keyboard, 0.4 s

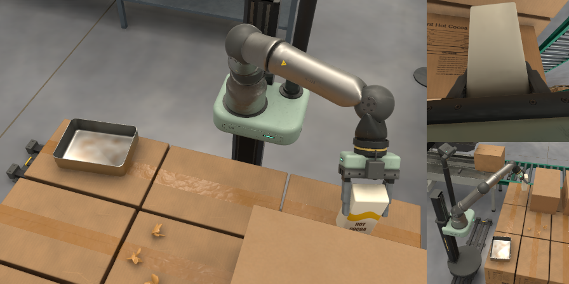R 322 781 479, -2 77 -64, 100 0 -3, 70. Camera 2023, 0 76 65, 100 0 0

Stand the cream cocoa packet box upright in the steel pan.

> a62 r9 w27 e4 x2
